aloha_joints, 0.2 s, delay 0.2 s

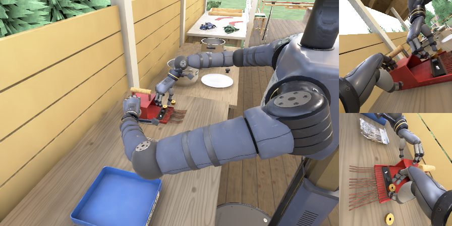R joints 54 48 -62 92 83 -55 -26, 563 -184 49, 2 1 -100, 51 86 2, 31, tips 16 24 124, 24 70 125, 6 70 125, -10 41 59, -22 41 52. L joints 64 21 -91 65 22 19 46, 650 -67 67, 35 -63 -69, -32 61 -72, 48, tips 15 -15 124, 21 -78 125, 4 -78 125, -12 -79 122, -28 -81 109. Torso joints 736. Base. Camera 157 630 628, 35 -74 -57, -91 -42 0
[1.112, 0.369, -1.591, 1.127, 0.376, 0.335, 0.804, 0.50, 0.015, -0.015, 0.124, 0.021, -0.078, 0.125, 0.004, -0.078, 0.125, -0.012, -0.079, 0.122, -0.028, -0.081, 0.109, 0.948, 0.842, -1.089, 1.603, 1.442, -0.958, -0.460, 0.32, 0.016, 0.024, 0.124, 0.024, 0.070, 0.125, 0.006, 0.070, 0.125, -0.010, 0.041, 0.059, -0.022, 0.041, 0.052, 0.736, 0.000, 0.000, 0.000]

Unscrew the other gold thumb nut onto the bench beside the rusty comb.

[1.119, 0.356, -1.625, 1.100, 0.374, 0.332, 0.827, 0.35, 0.015, -0.015, 0.124, 0.021, -0.076, 0.125, 0.005, -0.058, 0.120, -0.012, -0.079, 0.122, -0.028, -0.081, 0.109, 0.873, 0.836, -1.084, 1.826, 0.766, -1.051, 0.599, 0.34, 0.015, 0.023, 0.124, 0.024, 0.071, 0.125, 0.006, 0.071, 0.125, -0.010, 0.040, 0.066, -0.021, 0.039, 0.059, 0.735, 0.000, 0.000, 0.000]
